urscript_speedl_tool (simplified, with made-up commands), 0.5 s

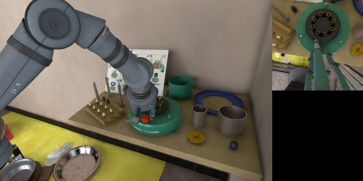R -5 428 583, 2 87 50, 90 -23 36, 48. Base. Camera 523, -5 46 88, 99 11 0

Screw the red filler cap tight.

speedl(in_tool([0.011, 0.003, -0.054, 0.11, -0.14, -0.34]), a=5)
rq_move(171)
set_base([0.000, 0.000, 0.000])
